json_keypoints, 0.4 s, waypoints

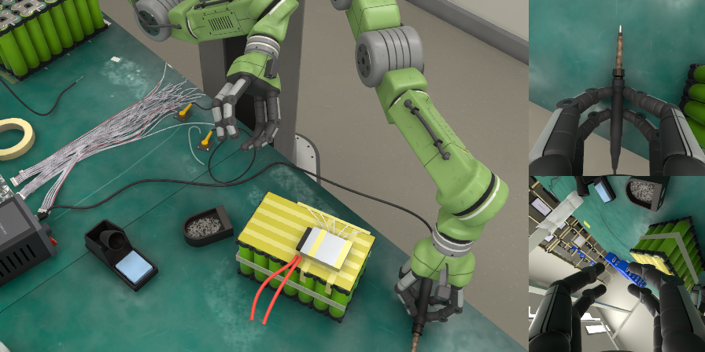R 473 17 211, 90 -18 -40, -13 76 -64, 32, tips 18 -24 147, 18 24 147, -18 24 147, -18 -25 146. L 681 335 32, 22 -7 -97, -30 -96 0, 13, tips 19 16 145, 18 -13 144, -18 -14 145, -18 15 145. Camera 1083 75 879, -62 -2 -78, -3 100 0
{"right": {"points": [365.0, 39.4, 258.8, 476.2, -2.5, 227.9, 469.6, 37.1, 194.6], "thumb": [18.4, -24.2, 146.9], "index": [18.4, 24.0, 146.7], "middle": [-18.4, 24.0, 146.7], "ring": [-18.4, -24.6, 146.5]}, "left": {"points": [654.5, 343.4, 148.9, 676.6, 319.4, 32.3, 686.3, 350.6, 32.3], "thumb": [18.5, 15.5, 144.5], "index": [18.4, -13.2, 144.3], "middle": [-18.4, -14.2, 144.6], "ring": [-18.4, 15.2, 144.7]}}

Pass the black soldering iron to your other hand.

{"right": {"points": [386.9, 66.4, 243.2, 506.3, 44.4, 261.6, 507.1, 76.5, 219.8], "thumb": [18.4, -24.4, 146.9], "index": [18.4, 24.1, 146.5], "middle": [-18.4, 24.1, 146.5], "ring": [-18.4, -24.9, 146.5]}, "left": {"points": [637.3, 302.3, 301.4, 658.1, 292.0, 183.2, 667.9, 309.3, 185.1], "thumb": [18.5, -4.0, 134.8], "index": [18.4, 15.5, 128.4], "middle": [-18.4, 15.8, 127.7], "ring": [-18.4, -15.6, 127.8]}}
